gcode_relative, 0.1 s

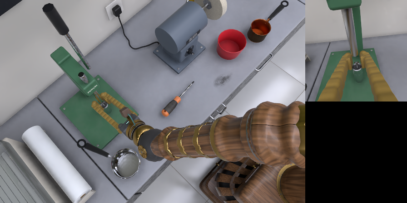R 813 370 116, 88 5 -47, 5 -100 0, 21. Camera 425 416 968, 28 -20 -94, -70 -71 -5

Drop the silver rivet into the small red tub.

G91 G1 X0.0 Y0.0 Z0.0 A0.0 B0.0 C0.0 S10.3
